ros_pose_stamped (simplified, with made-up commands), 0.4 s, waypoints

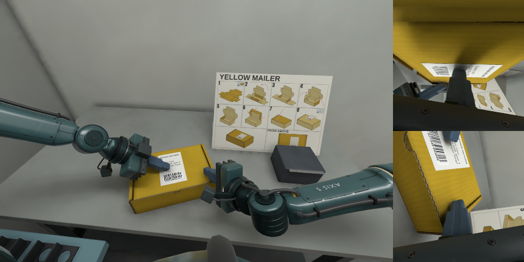R 412 12 85, 70 55 -45, 49 8 87, 0. L 410 143 90, 28 -66 -70, 96 22 17, 0. Base. Head 7 39. Camera 113 10 479, 77 10 -63, 12 -99 0
right_pose: {position: {x: 0.4123, y: 0.0124, z: 0.0848}, orientation: {x: 0.460, y: 0.716, z: 0.496, w: 0.173}}
right_gripper: {position: 0.0000}
left_pose: {position: {x: 0.4104, y: 0.1430, z: 0.0899}, orientation: {x: 0.599, y: 0.701, z: -0.173, w: 0.347}}
left_gripper: {position: 0.0000}
base: {forward: 0.0000, left: 0.0000, turn_left: 0.000}
head: {pan: 0.123, tilt: 0.681}

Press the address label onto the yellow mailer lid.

right_pose: {position: {x: 0.4139, y: 0.0122, z: 0.0969}, orientation: {x: 0.465, y: 0.718, z: 0.490, w: 0.170}}
left_pose: {position: {x: 0.4064, y: 0.1452, z: 0.1094}, orientation: {x: 0.600, y: 0.702, z: -0.178, w: 0.341}}
left_gripper: {position: 0.0005}
base: {forward: 0.0001, left: 0.0001, turn_left: 0.000}
